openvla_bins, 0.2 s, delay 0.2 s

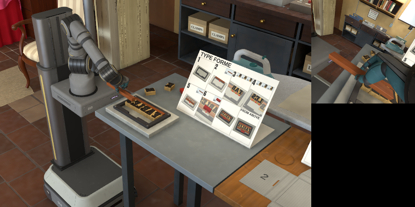R -165 -65 1872, -19 62 76, 73 -42 54, 7, tips 14 26 105, 14 53 105, 5 38 52. Base. Camera 1044, 0 -84 -53

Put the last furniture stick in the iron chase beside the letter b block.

141 139 114 128 126 127 0 128 128 128 128 128 128 128 128 128 128 128 128
